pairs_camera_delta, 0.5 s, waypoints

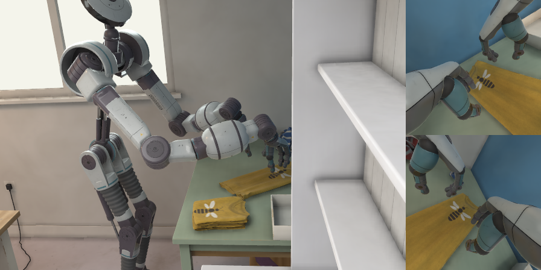R 331 137 1837, 8 94 34, 71 -30 64, 48, tips 21 24 153, 29 92 155, 6 92 154. L 258 85 1982, 7 94 34, -100 7 3, 48, tips 21 -24 153, 30 -93 154, 6 -92 154. Base. Camera 1685, -7 -93 -35

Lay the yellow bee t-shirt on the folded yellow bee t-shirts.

R: position x=+0 y=+67 z=+48 rotation rx=-0.2 ry=-0.9 rz=+0.1 thumb thumb_x=+0 thumb_y=+0 thumb_z=+0 index index_x=+0 index_y=+0 index_z=+0 middle middle_x=+0 middle_y=+0 middle_z=+0 | L: position x=+9 y=+82 z=+11 rotation rx=-0.7 ry=-10.0 rz=-3.1 grip=-1 thumb thumb_x=+0 thumb_y=+0 thumb_z=+0 index index_x=+0 index_y=+0 index_z=+0 middle middle_x=+0 middle_y=+0 middle_z=+0 | base forward=+0 left=+0 turn_left=+0.0
